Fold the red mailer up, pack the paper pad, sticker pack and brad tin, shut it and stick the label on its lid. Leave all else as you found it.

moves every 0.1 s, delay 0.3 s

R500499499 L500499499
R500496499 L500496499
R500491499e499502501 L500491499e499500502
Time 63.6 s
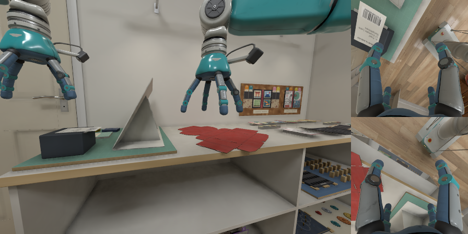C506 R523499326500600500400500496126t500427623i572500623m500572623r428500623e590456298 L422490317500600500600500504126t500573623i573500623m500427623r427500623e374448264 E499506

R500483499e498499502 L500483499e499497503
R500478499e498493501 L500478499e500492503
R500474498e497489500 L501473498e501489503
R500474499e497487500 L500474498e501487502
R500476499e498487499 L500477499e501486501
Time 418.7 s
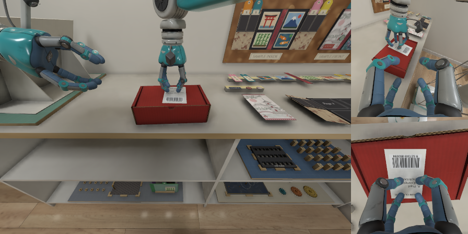C538 R498539348500600500431500572038t500474623i526500623m500526623r474500623e549476297 L455517320587543525549424458057t500535623i535500623m500465623r465500623e373443270 E500538

R501507499
R501499499
R501490497
R501488490
R500491482e519494506
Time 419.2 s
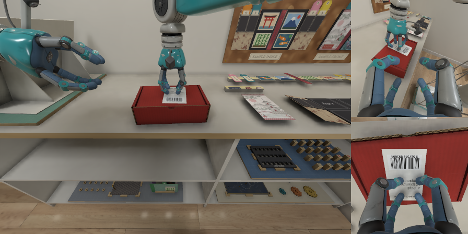C538 R497540349500600501431499572037t500474623i526500623m500525622r475500622e548477298 L455517320587543525549424458057t500535623i535500623m500465623r465500623e373443270 E500538

R500497477e521498505
R500501478
R500506486
R500509495
R500510499
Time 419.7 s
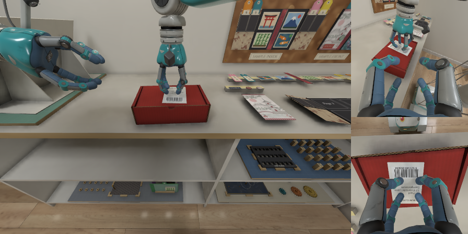C538 R498538341500600500431500573038t500474623i526500623m500526623r474500623e556475299 L455517320587543525549424458057t500535623i535500623m500465623r465500623e373443270 E500538

R500509499
R500508499
hold
Rm500500501r500500501
Rr500500501
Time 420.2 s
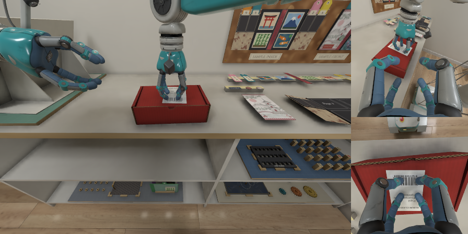C538 R497541339500600501431499573038t500474623i526500623m500525623r474500623e558477300 L455517320587543525549424458057t500535623i535500623m500465623r465500623e373443270 E500538

Rm500501501
hold
R501505498
R501494498m500501502r500500502
R501481499
R500469499
R502465498t500496500i504500500m500503499r496500499
R514471493t500495500i505500500m500504499r495500499
R526477488t500497500i503500500m500503499r497500499e535487504
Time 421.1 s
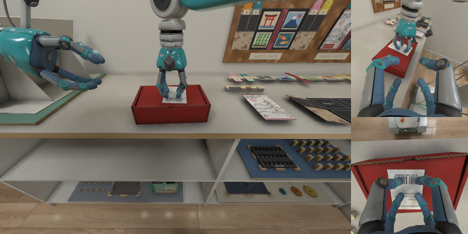C538 R498538339500600500431500573038t500474623i526500623m500526624r474500624e559475300 L455517320587543525549424458057t500535623i535500623m500465623r465500623e373443269 E500538

R533481485t500493500i507500500m500507500r493500500e542488502
R534480484t500496500i504500500m500504500r496500500
R533480484t500491500i510500500m500510500r490500500
R533480484t500497500i503500500m500504500r496500500
R533480484t500493500i508500500m500508500r492500500
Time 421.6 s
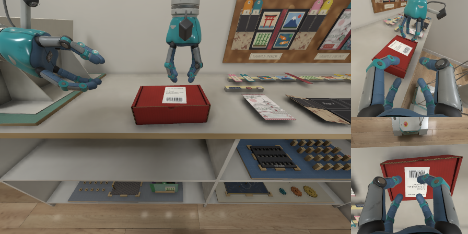C538 R507524335500600500431500573048t500469623i531500623m500530623r470500623e572468301 L455517320587543525549424458057t500535623i535500623m500465623r465500623e373443269 E500538

R533480484
R533481485
R531482486
R519488490
R506495496
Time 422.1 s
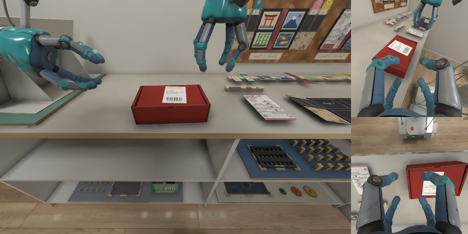C538 R525514327500600500431500573067t500459623i540500623m500540623r460500623e592463299 L455516320587543525549424458057t500535623i535500623m500465623r465500623e373443269 E500538

hold
hold
hold
hold
hold
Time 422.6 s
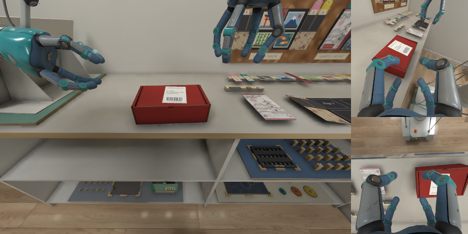C538 R533509323500600500431500573070t500458623i542500623m500542623r458500623e601461295 L455516320587543525549424458057t500535623i535500623m500465623r465500623e373443269 E500538

hold
hold
hold
hold
hold
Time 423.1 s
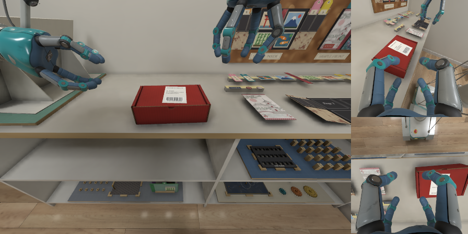C538 R533509323500600500431500573070t500458623i542500623m500542623r458500623e601461296 L455516320587543525549424458057t500535623i535500623m500465623r465500623e373443269 E500538

hold
hold
hold
hold
hold
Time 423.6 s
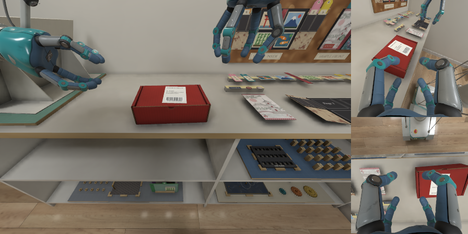C538 R533509323500600500431500573070t500458623i542500623m500542623r458500623e601461296 L455516320587543525549424458057t500535623i535500623m500465623r465500623e373443270 E500538

done
